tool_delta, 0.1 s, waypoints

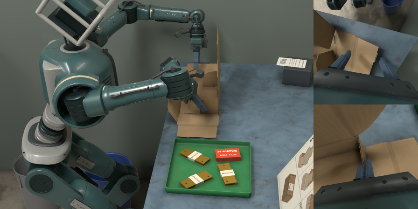R 137 1012 1686, 58 81 -8, -13 0 -99, 2. L 134 1006 2044, -4 95 -31, 11 31 94, 84. Base. Camera 1040, -2 51 86, 100 4 0

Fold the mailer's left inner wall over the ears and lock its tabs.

R503500503499488500498 L508458495531500500500 B500500500
